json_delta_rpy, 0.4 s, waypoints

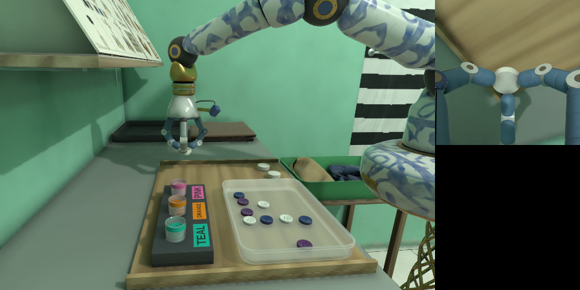R 658 -103 871, 1 0 -100, 81 58 0, 28, tips 0 -24 133, 18 11 132, -18 10 133. Base. Camera 570 592 1092, 0 -96 -28, -100 0 2

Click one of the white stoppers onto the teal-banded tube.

{"arm": {"position": {"x": -13.2, "y": 165.2, "z": 17.3}, "rotation": {"roll": 0.0, "pitch": 0.2, "yaw": 0.0}, "grip": 0.09, "thumb": {"thumb_x": 0.0, "thumb_y": 5.2, "thumb_z": -2.4}, "index": {"index_x": -6.1, "index_y": -4.0, "index_z": -4.0}, "middle": {"middle_x": 7.4, "middle_y": -4.6, "middle_z": -4.5}}}
